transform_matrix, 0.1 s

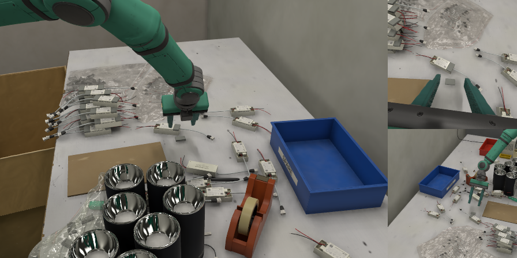R 461 -401 847, 49 33 -80, 56 -83 1, 62. Camera -429 -851 1486, 76 35 -56, 42 -91 0
matrix: 0.663 0.564 0.493 0.461 0.456 -0.826 0.331 -0.401 0.594 0.006 -0.805 0.847; gripper: 0.062

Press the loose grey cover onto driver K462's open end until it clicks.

matrix: 0.656 0.598 0.460 0.463 0.491 -0.801 0.342 -0.398 0.573 0.001 -0.820 0.833
